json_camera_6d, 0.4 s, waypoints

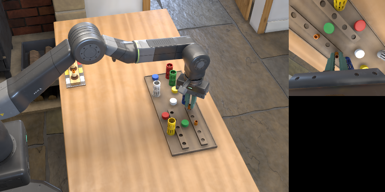R 173 31 1372, -1 71 71, -89 -33 32, 11. Base. Camera 1040, 0 -71 -71
{"arm": {"position": [0.173, 0.031, 1.372], "rotation": [-0.459, 0.627, -0.629, -0.888, -0.329, 0.320], "gripper": 0.011}, "base": [0.000, 0.000, 0.000]}

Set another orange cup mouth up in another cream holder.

{"arm": {"position": [0.137, -0.028, 1.348], "rotation": [-0.459, 0.628, -0.628, -0.888, -0.328, 0.321], "gripper": 0.008}, "base": [0.000, 0.000, 0.000]}
